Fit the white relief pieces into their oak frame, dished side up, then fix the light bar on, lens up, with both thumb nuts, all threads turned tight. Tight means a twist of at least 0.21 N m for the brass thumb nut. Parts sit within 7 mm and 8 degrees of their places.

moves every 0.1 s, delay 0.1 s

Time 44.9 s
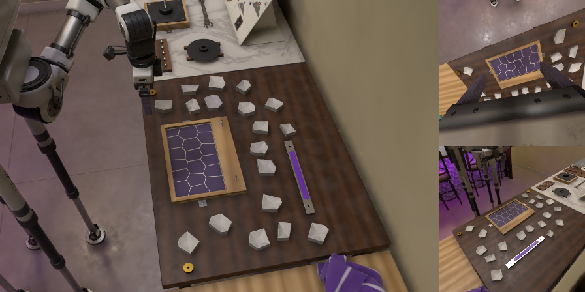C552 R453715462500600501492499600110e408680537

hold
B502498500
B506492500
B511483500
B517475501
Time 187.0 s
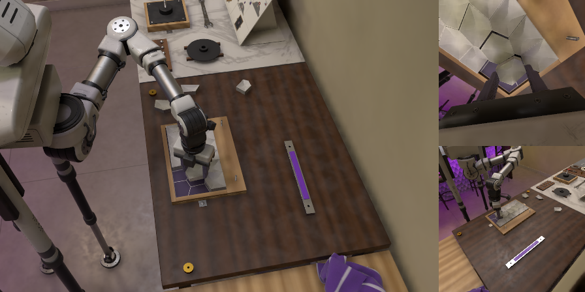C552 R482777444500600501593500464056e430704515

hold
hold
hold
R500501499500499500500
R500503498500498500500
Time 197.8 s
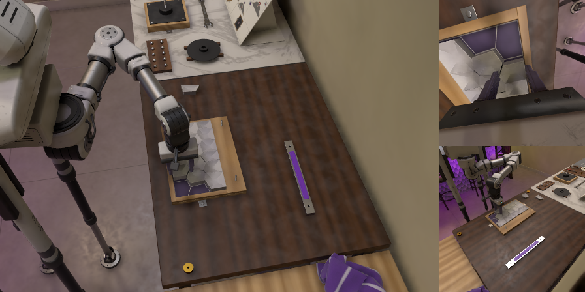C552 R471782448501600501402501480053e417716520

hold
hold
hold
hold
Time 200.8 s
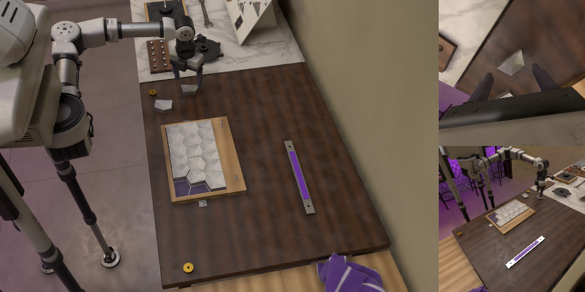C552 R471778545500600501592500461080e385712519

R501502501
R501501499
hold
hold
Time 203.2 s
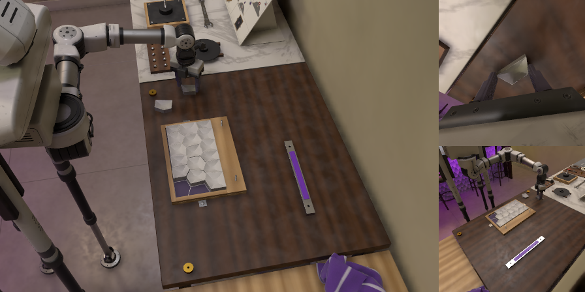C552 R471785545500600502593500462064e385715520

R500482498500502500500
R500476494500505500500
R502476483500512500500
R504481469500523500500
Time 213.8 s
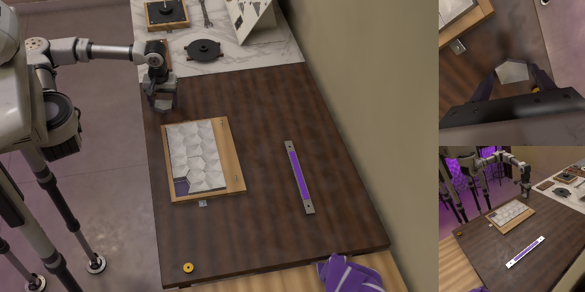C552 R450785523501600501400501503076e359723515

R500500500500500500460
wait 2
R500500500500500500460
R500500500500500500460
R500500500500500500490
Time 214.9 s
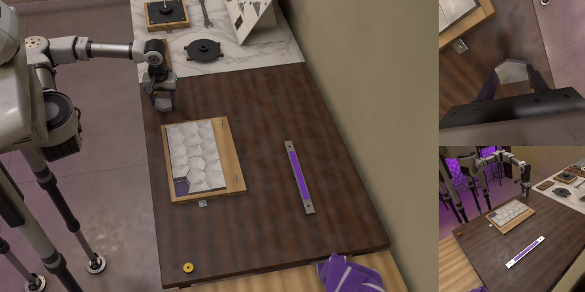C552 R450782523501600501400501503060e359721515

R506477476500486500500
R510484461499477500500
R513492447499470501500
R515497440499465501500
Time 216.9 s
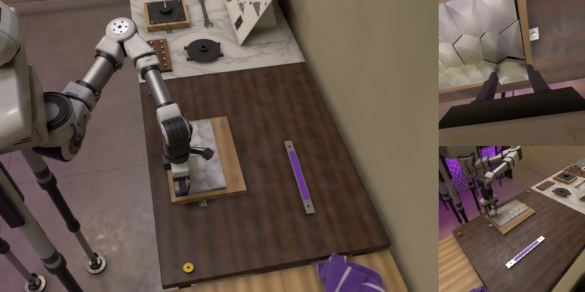C552 R472777435500600502519501402060e430704513

hold
R500501499
R500503498
R500505498
R500506499
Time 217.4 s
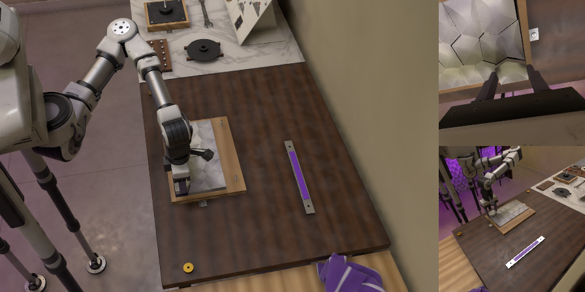C552 R472778435500600502519502402060e430704512

R500508500
R500509500
R500507500
R500504501
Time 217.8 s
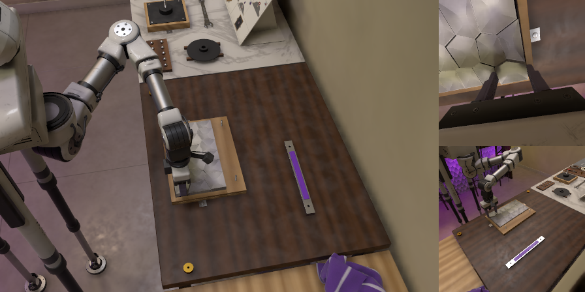C552 R472781435500600502519501402060e431706512

R500502501
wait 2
R500500500500500500510
R500500500500500500507
hold
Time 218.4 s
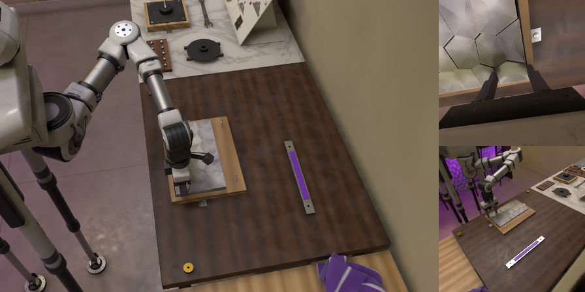C552 R472782435500600502519501402060e431706512

hold
hold
hold
hold
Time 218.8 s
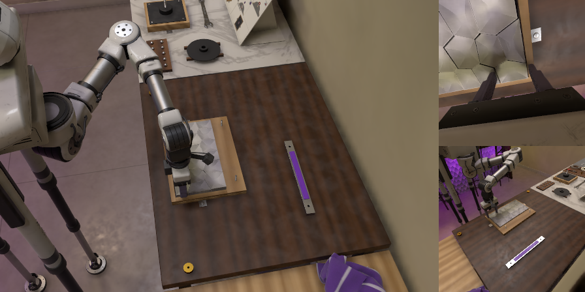C552 R472782435500600502519501402067e431706512

hold
R500494500
R501488500
R505482501500497500500
R512480502500494500500
R527485505500487500500
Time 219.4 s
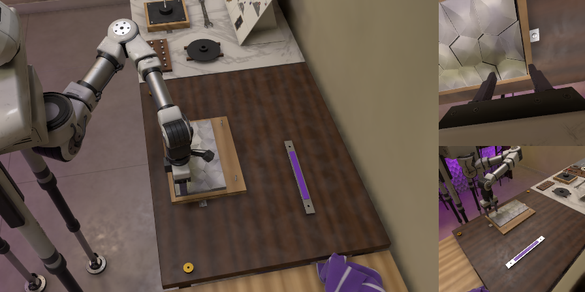C552 R474777435501600502522501402067e430703512

R541492507500480500500e515500493
R554497510500474500500
R561499511499470500500
R564500512500468500500
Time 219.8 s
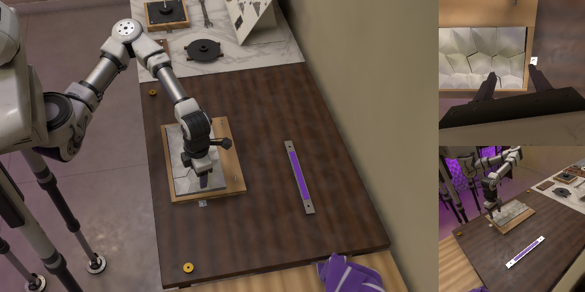C552 R492773438500600501550501413067e438703508

R565501511500468499500
R565501511500468499500
R565501512500468499500
R565501512500468499500
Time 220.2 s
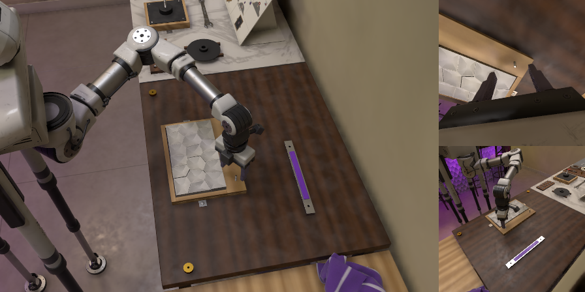C552 R518773443500600500583501444067e451704499

R566501512501469499500
R565503512501469499500
R563506511501469499500
R556511510500472499500
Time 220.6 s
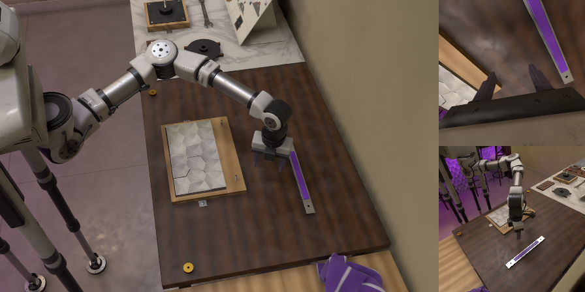C552 R544774448500600501599501486067e466708485

R546514508500478499500
R529513506501486499500
R515510503501493499500
R506506501501497499500
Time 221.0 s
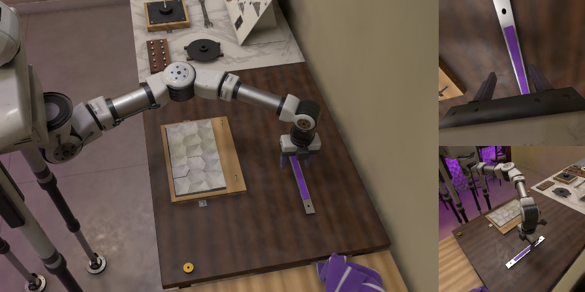C552 R560778451500600501599500513067e474714473

R502504500
hold
hold
hold
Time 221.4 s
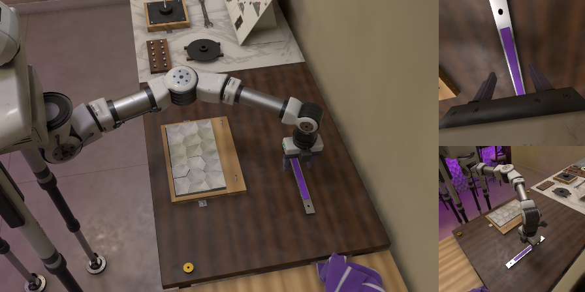C552 R561780451500600501599500515067e474714473

R503501501500500500476
R505503502
R504508502
R501511501
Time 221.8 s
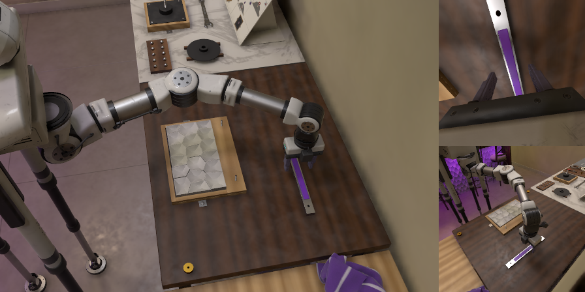C552 R563781452500600501599500515054e475716471

R500514500
R500514500
R500511500
R500506500
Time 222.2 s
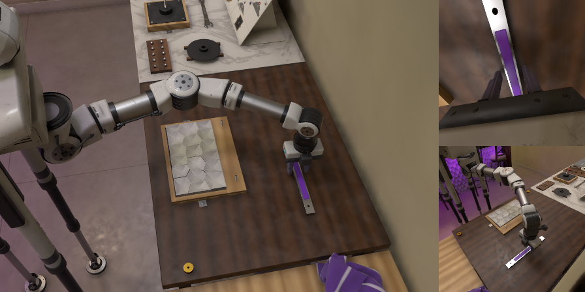C552 R563786452500600501599500515043e475718471

R500503500
hold
hold
hold
R500500500500500500460
R500500500500500500460
R500500500500500500460
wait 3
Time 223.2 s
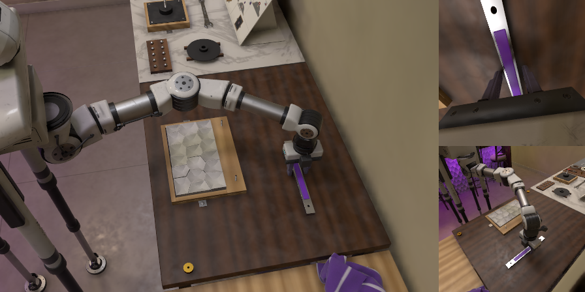C552 R563787452500600501599500515043e475719471

hold
R500500500500500500466
hold
hold
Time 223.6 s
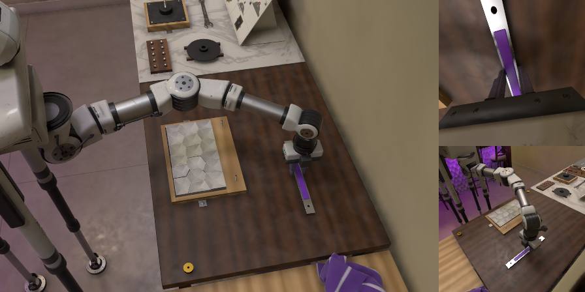C552 R563787452500600501599500515026e475719471

R500496500
R500489500
R500479500
R499471500
R494468502
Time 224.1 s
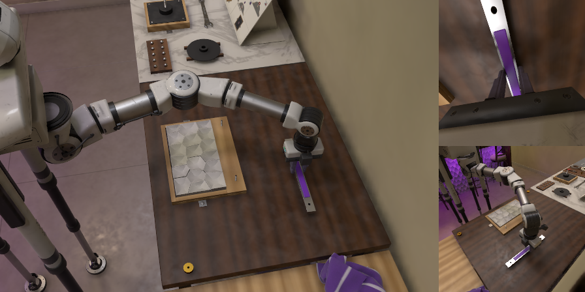C552 R563782452500600501599500515026e475715471

R485470506
R471479512500499500500
R455489518e466486548
R443496522
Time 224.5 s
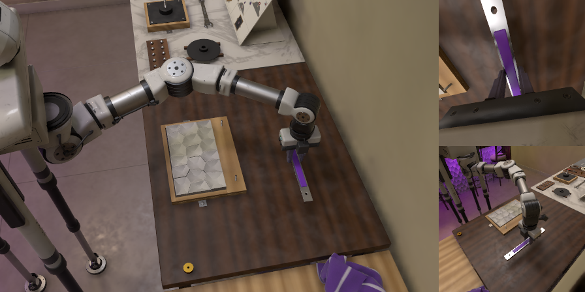C552 R554771455501600502599499516026e466707484

R436499524499499501500
R433500525499498501500
R432500525
R437501524499499501500
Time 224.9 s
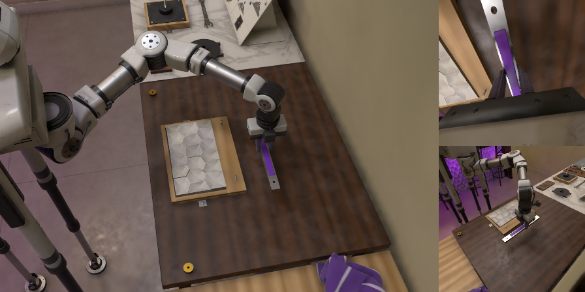C552 R528771465501600501598499517026e444702504

R447503520
R462505514500499501500
R478505508500499500500
R490504504
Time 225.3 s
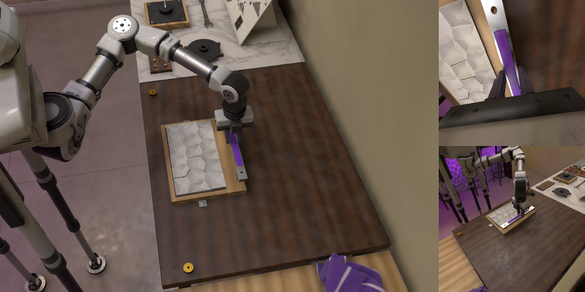C552 R509773472501600501598499519026e428700512

hold
hold
hold
R499500501
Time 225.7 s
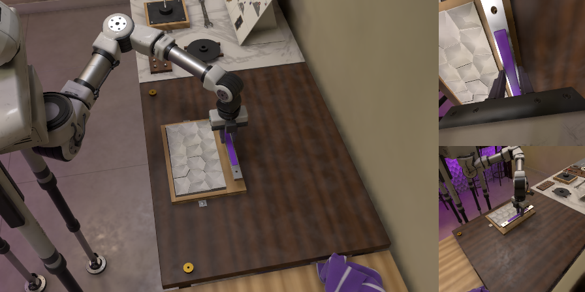C552 R507773473501600501598499519026e428700512

R498502502
R498504502
R500505501
R500505500
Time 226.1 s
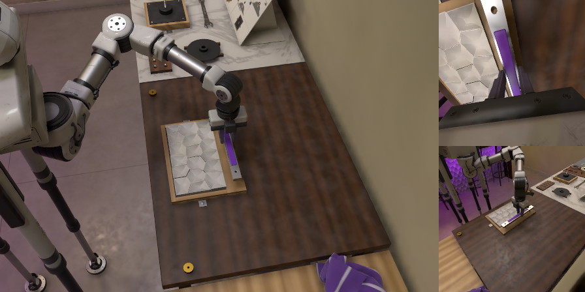C552 R507775474501600501598499519026e427701513

R500506500
R500508500
R500510500
R500511500
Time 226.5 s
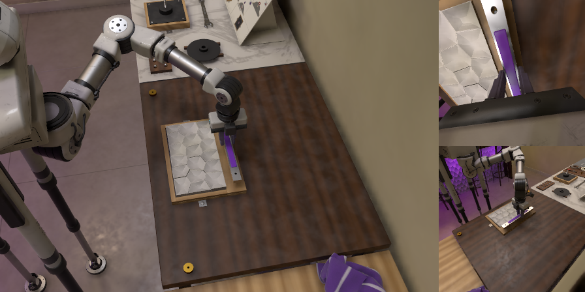C552 R507778474501600501598499519026e428702513

R500511500
R500509500
R500506500
hold
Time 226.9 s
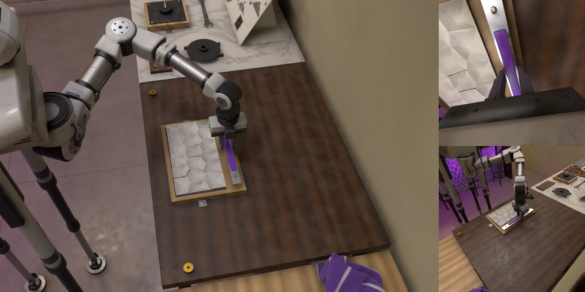C552 R507782474501600501598499519026e428704513

hold
R500500500
hold
R500500500500500500516
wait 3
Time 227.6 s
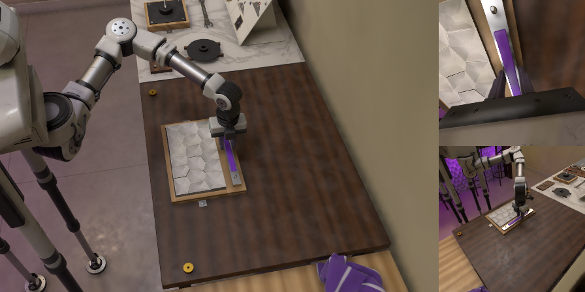C552 R507782474501600501598499519041e428704513

hold
hold
R500494500
R499488499
R498481494500502500500
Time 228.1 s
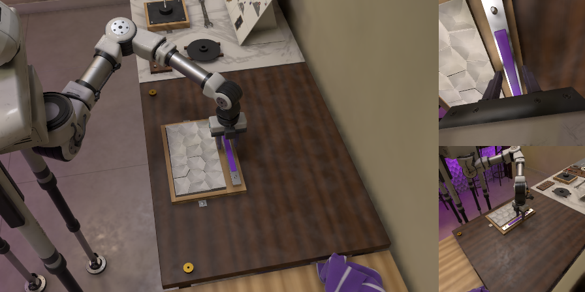C552 R507780474501600501598499519042e428703513

R496480487500505500500
R493484473500510500500
R488491459500514500500e509496495
R484495446500518500500e516499492
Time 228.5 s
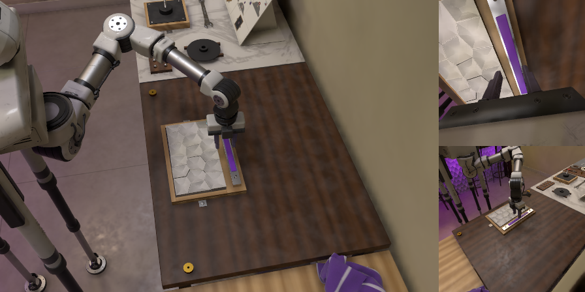C552 R504774463501600501600499506042e429699512

R482499439500521501500
R482500436500523501500
R482500436500523501500
R481500436499522500500
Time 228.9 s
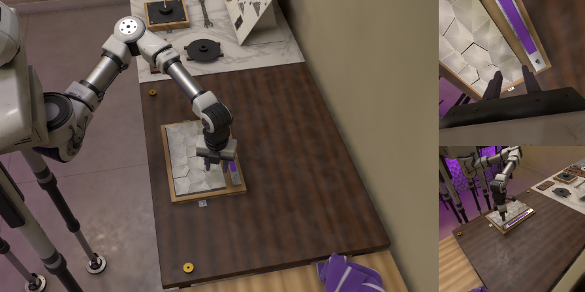C552 R497773437501600501597500475042e440699505

R481500436499522500500
R481500436500523501500
R482500435500523501500
R482500436500523501500
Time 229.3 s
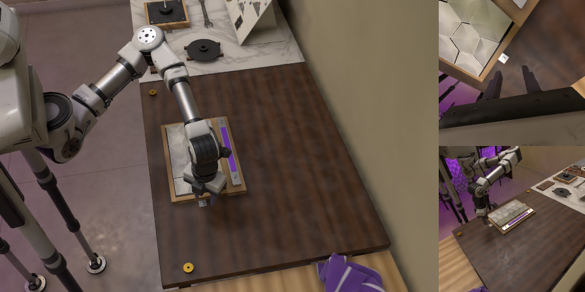C552 R489773411500600501584500445042e456698492

R481500436499522500500e539506454
R482502437499522500500
R483506438500522500500
R485510446500519500500
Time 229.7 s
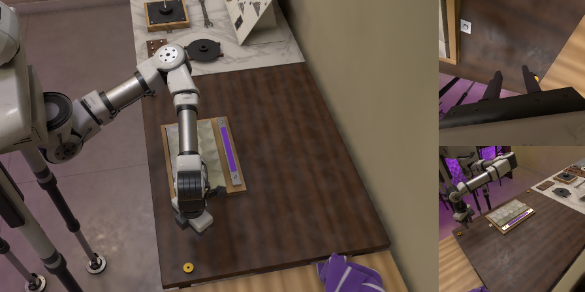C552 R482774384500600501562501422042e472700472

R487512456500515500500
R492512472499510500500
R496510485499505500500
R499506495
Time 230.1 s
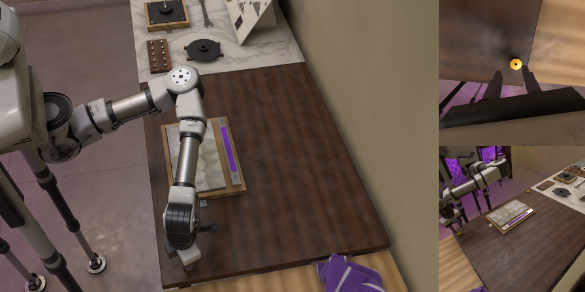C552 R478779371500600501549501413042e478703459

R499503499500501500500
hold
hold
hold
R505501499
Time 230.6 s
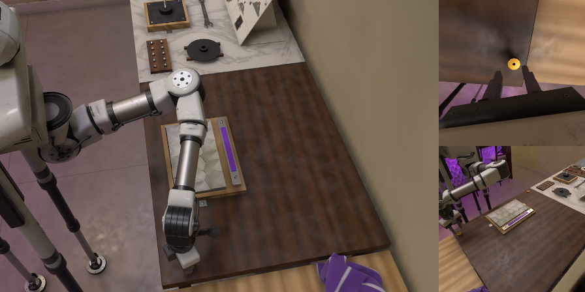C552 R478780371500600501548501412042e478704458

R508503499
R506507499
R502511499
R500513500
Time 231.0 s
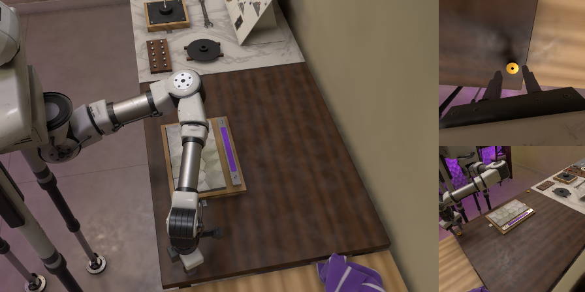C552 R480782370500600501548501412042e479705458

R500513500
R500510500
R500507500
hold
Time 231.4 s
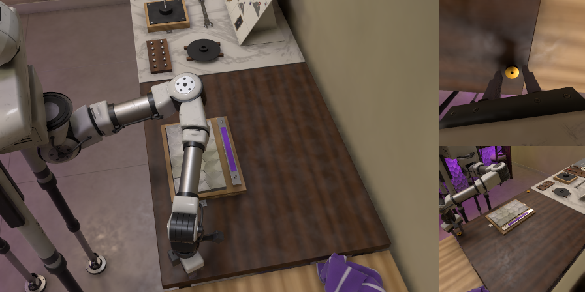C552 R480787370500600501548501412042e479707457

R500501500
hold
hold
R500500500500500500460
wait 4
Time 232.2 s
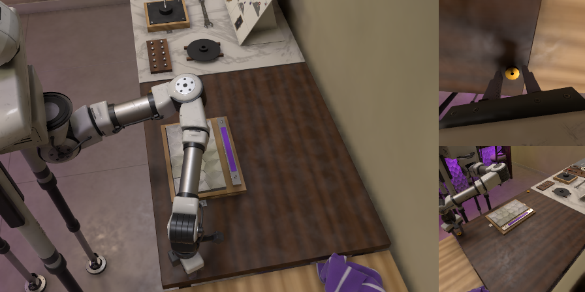C552 R480787370501600501548501412027e479708457

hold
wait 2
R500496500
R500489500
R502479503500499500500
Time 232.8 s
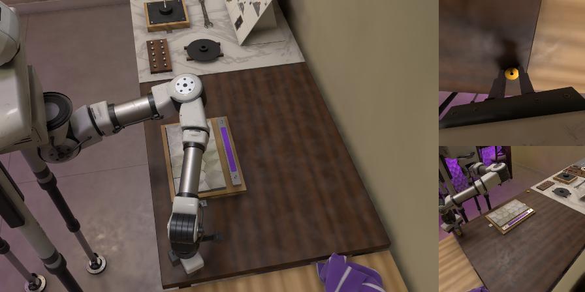C552 R480786370500600501548501412026e479707458

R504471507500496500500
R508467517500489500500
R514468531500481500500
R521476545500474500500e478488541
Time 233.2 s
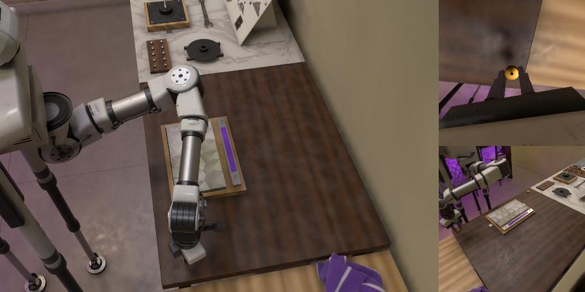C552 R482774375501600501557501418026e474699465

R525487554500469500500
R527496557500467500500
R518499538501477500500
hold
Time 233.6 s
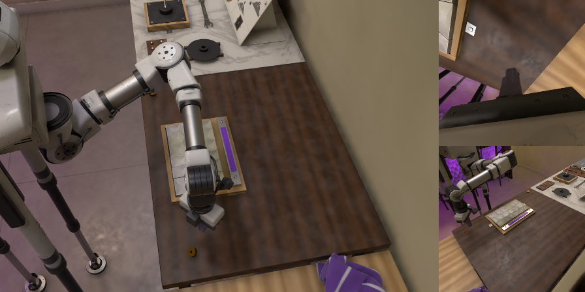C552 R492769397501600501586500449000e464697482

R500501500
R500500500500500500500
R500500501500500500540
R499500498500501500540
